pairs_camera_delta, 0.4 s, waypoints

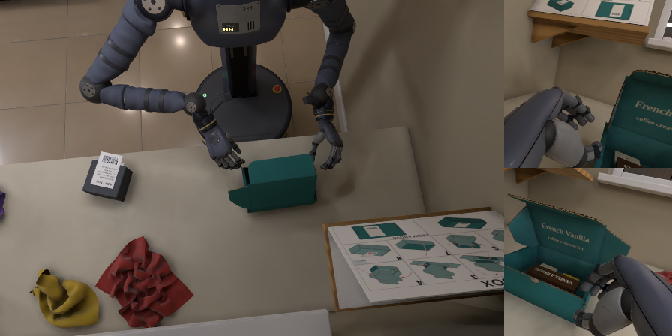R -41 -37 1217, 52 40 75, 19 80 -56, 29, tips 15 25 124, 21 68 125, 4 69 126, -12 68 122, -27 70 109. L 216 -19 1208, -39 88 27, -70 -48 54, 31, tips 15 -25 124, 21 -69 125, 4 -73 125, -12 -71 121, -27 -73 109. Base. Camera 1279, 0 -24 -97

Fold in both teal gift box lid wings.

R: position x=-54 y=+71 z=-74 rotation rx=+7.6 ry=+17.9 rz=+2.4 grip=-12 thumb thumb_x=+0 thumb_y=+6 thumb_z=-1 index index_x=+0 index_y=-4 index_z=-1 middle middle_x=+0 middle_y=-3 middle_z=+0 ring ring_x=+0 ring_y=-1 ring_z=+0 little little_x=+0 little_y=-1 little_z=+0 | L: position x=-7 y=+20 z=-2 rotation rx=+6.6 ry=+12.0 rz=+1.2 grip=+1 thumb thumb_x=-1 thumb_y=+1 thumb_z=+0 index index_x=+0 index_y=-1 index_z=+0 middle middle_x=+0 middle_y=+2 middle_z=-1 ring ring_x=+0 ring_y=-1 ring_z=+0 little little_x=+0 little_y=+0 little_z=+0 | base forward=+0 left=+0 turn_left=+0.0
